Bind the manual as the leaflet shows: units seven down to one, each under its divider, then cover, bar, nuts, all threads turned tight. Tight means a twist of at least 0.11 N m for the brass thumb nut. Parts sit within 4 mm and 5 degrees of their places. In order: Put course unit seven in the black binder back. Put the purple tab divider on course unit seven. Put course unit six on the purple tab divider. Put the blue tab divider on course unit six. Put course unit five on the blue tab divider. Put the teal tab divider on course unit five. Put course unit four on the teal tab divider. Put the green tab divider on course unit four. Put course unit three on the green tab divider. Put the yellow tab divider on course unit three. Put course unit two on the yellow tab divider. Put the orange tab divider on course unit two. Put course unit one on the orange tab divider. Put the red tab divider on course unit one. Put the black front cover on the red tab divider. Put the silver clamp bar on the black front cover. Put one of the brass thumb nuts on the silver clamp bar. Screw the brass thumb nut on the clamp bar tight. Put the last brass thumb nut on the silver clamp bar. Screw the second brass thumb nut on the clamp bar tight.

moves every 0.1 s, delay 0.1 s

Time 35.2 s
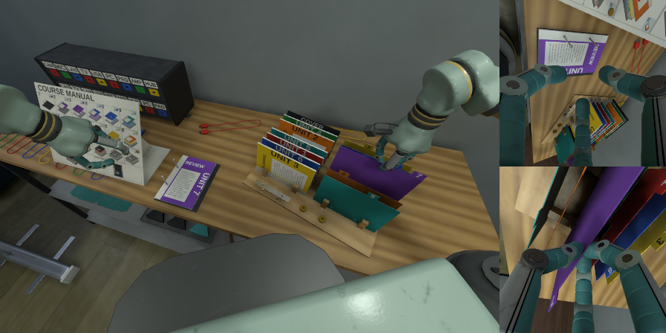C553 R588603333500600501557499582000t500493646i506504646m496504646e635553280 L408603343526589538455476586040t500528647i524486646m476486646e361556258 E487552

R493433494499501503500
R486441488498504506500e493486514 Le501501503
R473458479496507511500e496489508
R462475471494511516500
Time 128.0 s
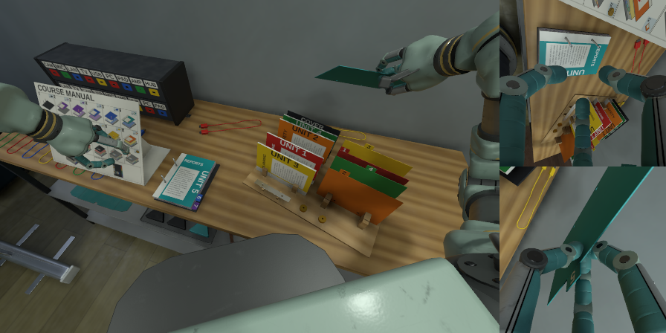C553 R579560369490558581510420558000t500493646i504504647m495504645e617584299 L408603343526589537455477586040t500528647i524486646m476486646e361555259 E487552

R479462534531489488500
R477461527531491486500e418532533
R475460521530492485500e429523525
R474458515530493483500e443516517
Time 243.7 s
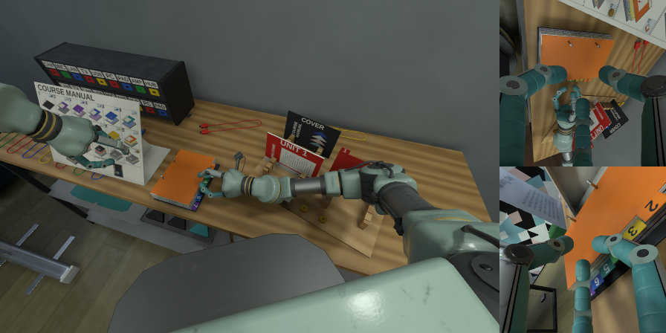C553 R462642347408522532523597499024t500480646i517510647m483510646e579602315 L408603343526589537455477586040t500528647i524486646m476486646e361555258 E487552

R518475492501498499500
R513471491503495498500
R507472489506489495500
R503476487508483492500
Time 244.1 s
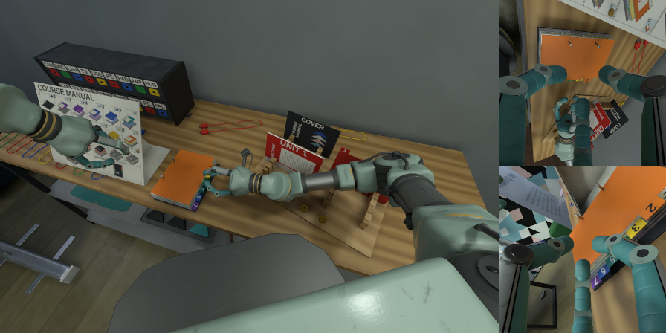C553 R467635345407523530524597501023t500480646i517510647m483510646e585596317 L408603343526589537455477586040t500528647i524486646m476486646e361555258 E487552

R502482485511479489500
R503487485513476486500
R507492486514475484500
R511495487515475482500
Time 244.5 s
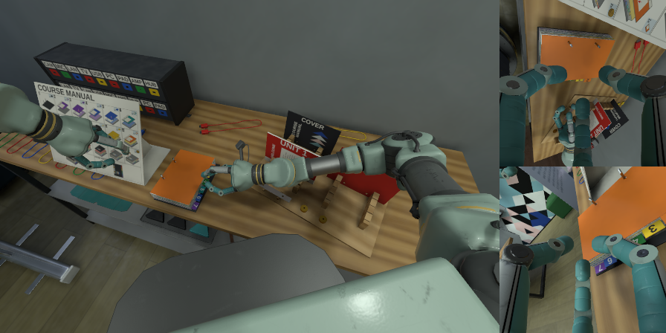C553 R468631341406530514532593516023t500480646i517510647m483510646e587584322 L408603343526589537455477586040t500528647i524486646m476486646e361555258 E487552

R516498490515476481500
R520500493515477480500
R525501498515478478500
R529502502515479477500
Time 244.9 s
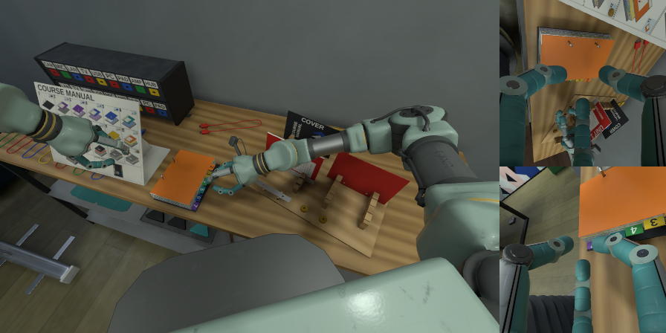C553 R473631337414550494543579544023t500480646i517510647m483510646e586572327 L408603343526589537455477586040t500528647i524486646m476486646e361555258 E487552

R534501508516481476500
R539500512515483475500
R544498517515485474500
R547495520515486472500
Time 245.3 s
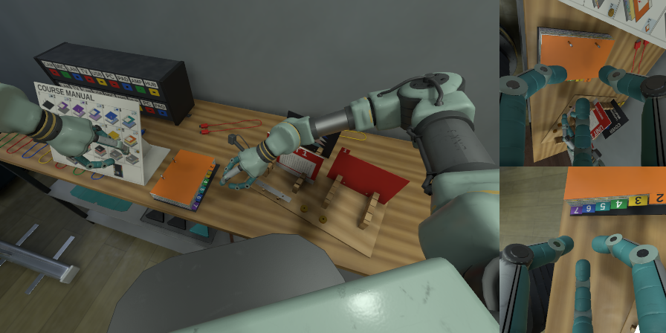C553 R484632339432572488550558565023t500480646i517510647m483510646e584557331 L408603343526589537455477586040t500528647i524486646m476486646e361555258 E487552

R551491524515488471500
R553487527515490471500e495457499
R557482531515493470500e498465497
R558478532514495470500e503473495
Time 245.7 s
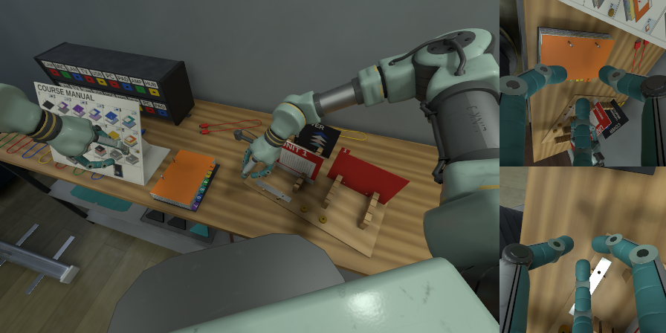C553 R501630347458591494554530579023t500480646i517510647m483510646e582541332 L408603343526589537455477586040t500528647i524486646m476486646e361555258 E487552

R560472533514498470500e505475494
R559467532514500471500e504476494
R557464530513502473500e501475494
R551463527511503476500e500476494
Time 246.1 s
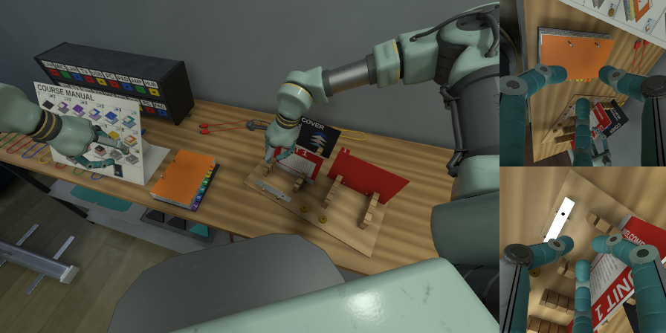C553 R520622358489599508556499583023t500480646i517510647m483510646e584532329 L408603343526589537455477586040t500528647i524486646m476486646e361555258 E487552

R541469520509503480500e499483496
R530476514506503486500e499489497
R518485508504502491500
hold
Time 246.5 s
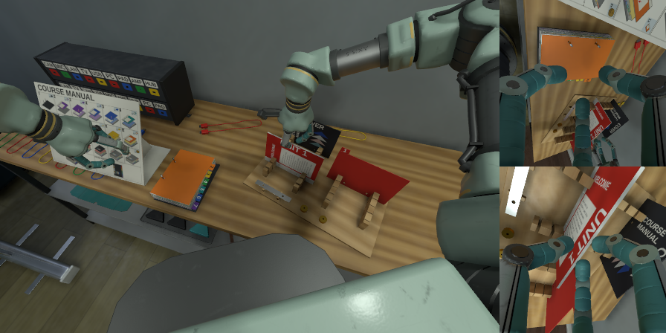C553 R534613365510598517556480580023t500480646i517510647m483510646e585525327 L408603343526589537455477586040t500528647i524486646m476486646e361555258 E487552

hold
hold
hold
R502501500498500502500
R503504501495500504500
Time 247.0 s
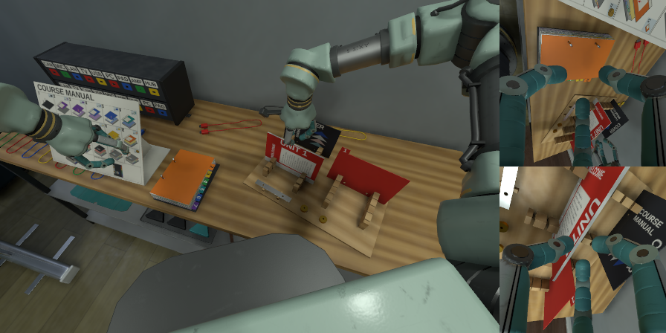C553 R535612366513597518556477580023t500480646i517510647m483510646e585524327 L408603343526589537455477586040t500528647i524486646m476486646e361555258 E487552

R506509504491500507500
R507512506489500509500
R508516506488500509500
R507518505489500509500
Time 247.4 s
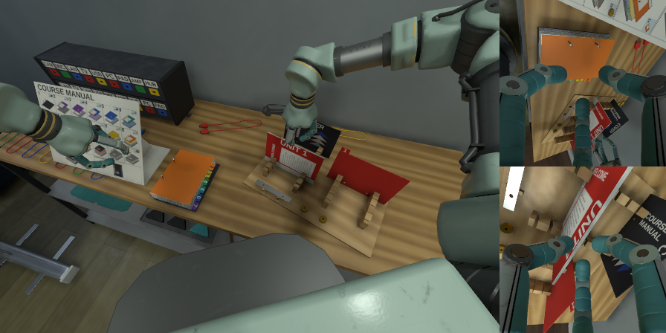C553 R536614367509599513557485581023t500480646i517510647m483510646e587527327 L408603343526589537455477586040t500528647i524486646m476486646e361555258 E487552

R505519503
R503518502496500504500
R501516500
R500514499
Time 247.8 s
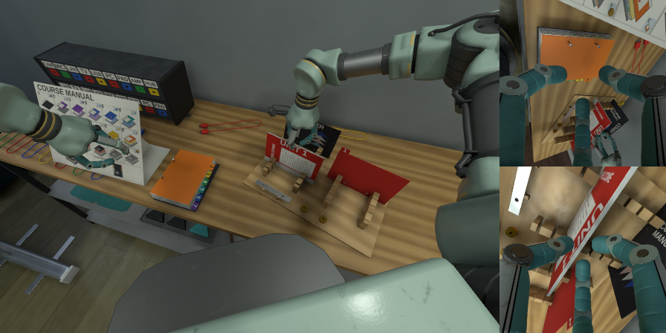C553 R537620368500600501558499582023t500480646i517510647m483510646e589533327 L408603343526589537455477586040t500528647i524486646m476486646e361555258 E487552

R500511499
R501508499
hold
R501501499
